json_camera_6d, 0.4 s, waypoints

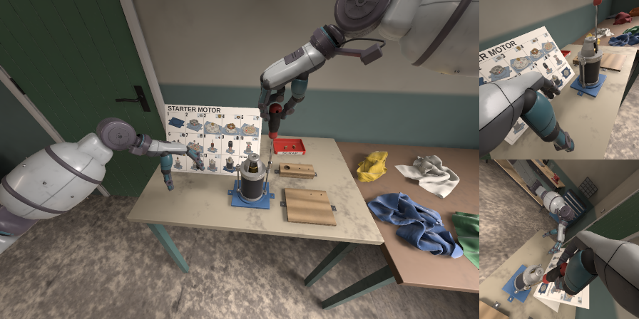R 98 -121 478, -2 62 79, -100 -3 1, 11, tips 14 37 152, 24 81 155, 9 56 78. L -197 58 648, 23 83 50, -66 51 -55, 111, tips 21 8 153, 34 -123 155, 9 -124 154. Base. Camera 611, 0 -73 -68
{"right": {"position": [0.098, -0.121, 0.478], "rotation": [-0.030, 0.787, -0.616, -0.999, -0.033, 0.005], "gripper": 0.011, "thumb": [0.014, 0.037, 0.152], "index": [0.024, 0.081, 0.155], "middle": [0.009, 0.056, 0.078]}, "left": {"position": [-0.197, 0.058, 0.648], "rotation": [0.719, 0.201, -0.665, -0.655, 0.514, -0.554], "gripper": 0.111, "thumb": [0.021, 0.008, 0.153], "index": [0.034, -0.123, 0.155], "middle": [0.009, -0.124, 0.154]}, "base": [0.000, 0.000, 0.000]}

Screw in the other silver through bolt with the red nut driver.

{"right": {"position": [0.099, -0.117, 0.485], "rotation": [-0.039, 0.788, -0.614, -0.999, -0.036, 0.017], "gripper": 0.000, "thumb": [0.024, 0.068, 0.141], "index": [0.029, 0.049, 0.143], "middle": [0.009, 0.056, 0.079]}, "left": {"position": [-0.198, 0.056, 0.651], "rotation": [0.719, 0.191, -0.669, -0.652, 0.519, -0.552], "gripper": 0.112, "thumb": [0.021, 0.007, 0.153], "index": [0.033, -0.124, 0.155], "middle": [0.009, -0.124, 0.154]}, "base": [0.000, 0.000, 0.000]}
